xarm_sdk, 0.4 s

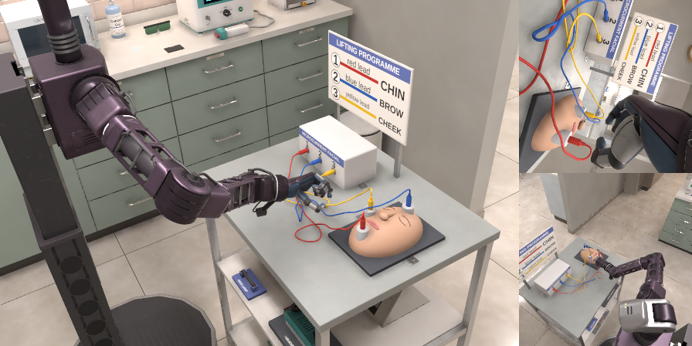R 491 -427 133, 50 -76 -40, 86 49 15, 13, tips 14 21 91, 14 58 92, 5 36 63, -8 34 56, -18 32 50. Base. Camera -94 -1254 938, 36 74 -57, 87 -48 -8
arm.set_servo_cartesian([491.3, -426.9, 132.5, 159.2, 64.3, 100.6])
arm.set_gripper_position(137)
arm.move_thumb(14.3, 21.4, 90.9)
arm.move_index(14.4, 57.8, 91.6)
arm.move_middle(5.0, 36.3, 62.7)
arm.move_ring(-8.1, 33.7, 55.7)
arm.move_little(-18.0, 32.5, 49.7)
base.move(0.0, 0.0, 0.0)

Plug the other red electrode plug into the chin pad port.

arm.set_servo_cartesian([470.9, -402.9, 161.8, 159.2, 64.4, 100.5])
arm.set_gripper_position(142)
arm.move_middle(4.7, 36.4, 62.5)
arm.move_ring(-8.2, 33.7, 55.8)
arm.move_little(-17.3, 32.7, 49.0)
base.move(0.0, 0.1, 0.0)
